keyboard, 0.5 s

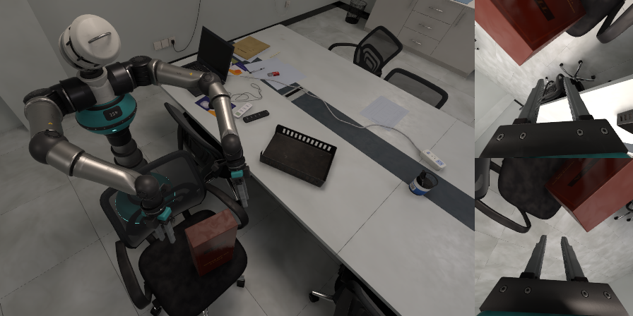R -178 840 311, 15 95 -27, 93 -23 -28, 30. L 86 850 467, 28 83 -49, 14 47 87, 40. Camera 1811, 5 79 62, 100 -7 0

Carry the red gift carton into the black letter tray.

R> d32 f63 s18 k2 e29 l17 L> d1 f46 s51 k25 q18 j6
